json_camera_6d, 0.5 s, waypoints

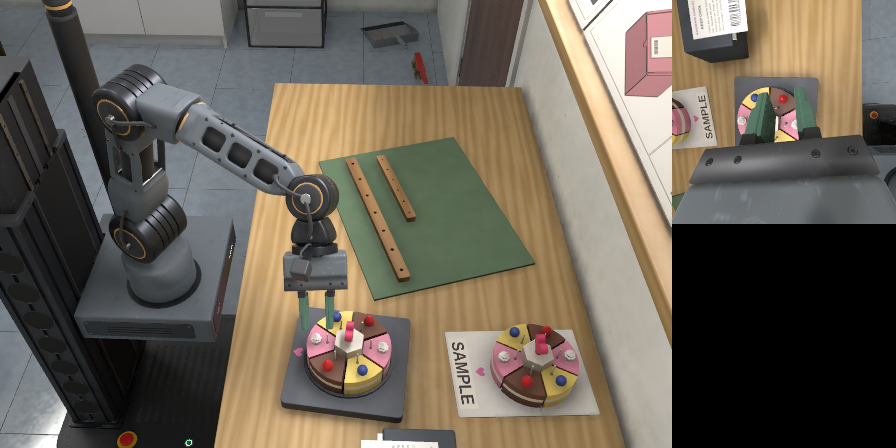R -29 147 1007, 3 99 10, -100 3 -2, 26. Base. Camera 1002, 0 -70 -72
{"arm": {"position": [-0.029, 0.147, 1.007], "rotation": [0.020, 0.095, -0.995, -0.999, 0.034, -0.016], "gripper": 0.026}, "base": [0.000, 0.000, 0.000]}

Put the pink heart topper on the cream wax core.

{"arm": {"position": [-0.125, 0.145, 0.948], "rotation": [0.231, -0.005, -0.973, -0.943, 0.246, -0.225], "gripper": 0.026}, "base": [0.000, 0.000, 0.000]}
